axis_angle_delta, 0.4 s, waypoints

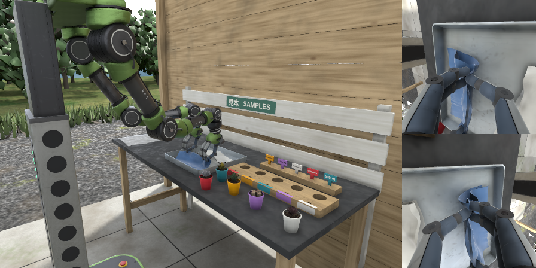R 571 -87 852, -46 0 -89, -89 -1 46, 0, tips 0 -5 141, 12 7 144, -12 7 144. L 571 88 852, -46 0 -89, 89 0 -46, 0, tips 0 3 141, 12 -7 146, -12 -11 143. Base. Camera -211 -1118 1320, 57 78 -25, 81 -59 -1

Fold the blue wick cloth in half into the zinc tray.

right position: 1.5 0.0 -1.4; rotation: -0.03 0.99 -0.15 3.1; thumb: 0.0 2.0 -1.2; index: 0.0 -1.7 -0.9; middle: 0.0 -1.8 -0.9
left position: 1.6 0.0 -1.4; rotation: 0.06 1.00 -0.01 3.2; thumb: 0.0 -1.9 -1.1; index: 0.0 2.3 -1.2; middle: 0.0 1.5 -0.7
base: 0.0 0.0 0.0
